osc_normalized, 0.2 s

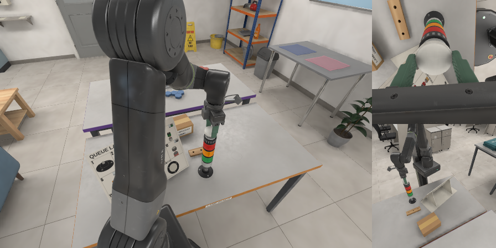R 284 -405 322, 0 0 -100, -95 30 0, 54. Base. Head -31 43. Camera -99 -46 834, 62 -38 -68, -52 -85 0

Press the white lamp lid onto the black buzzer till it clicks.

[-0.004, -0.005, -0.010, 0.000, 0.000, 0.000, 0.19, 0.000, 0.000, 0.000, 0.000, 0.000]
